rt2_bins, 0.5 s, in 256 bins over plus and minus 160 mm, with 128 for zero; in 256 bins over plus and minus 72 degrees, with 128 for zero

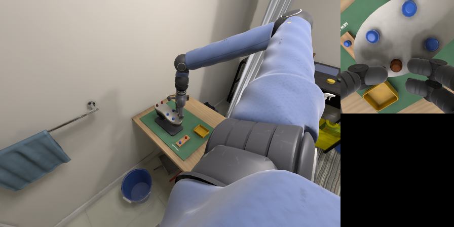R 505 -642 166, 0 0 -100, 68 -73 0, 24, tips 0 -24 158, 15 22 160, -15 22 160. Base. Head -50 44. Camera 107 -73 847, 46 -54 -70, -76 -65 0

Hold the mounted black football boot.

0 128 128 119 128 128 128 215 128 128 128 128 128 128 128 128 128 128 128 128 128 128
